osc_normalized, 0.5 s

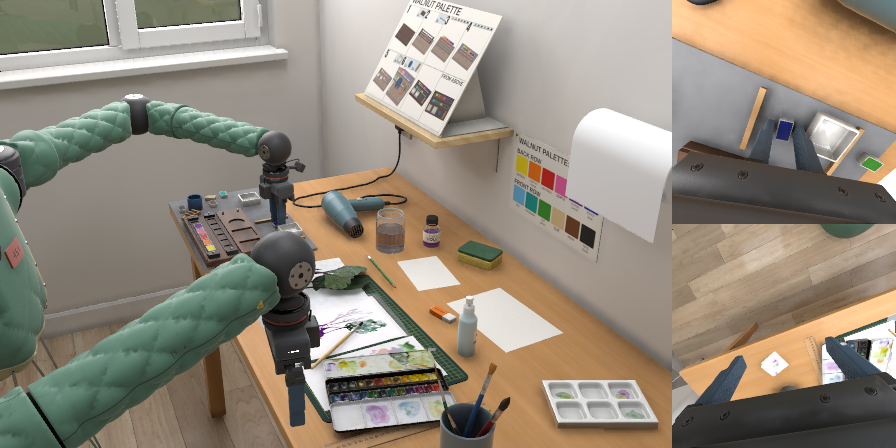R 608 -608 190, 0 0 -100, 0 100 0, 110. L 743 321 26, -1 0 -100, 31 -95 0, 27. Base. Camera 483 -1450 857, 21 88 -43, 97 -24 -2

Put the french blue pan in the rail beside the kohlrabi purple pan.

[0.000, 0.000, 0.000, 0.000, 0.000, 0.000, -1.00, 0.003, -0.001, 0.004, 0.001, -0.012, -0.014, 1.00, 0.000, 0.000, 0.000]
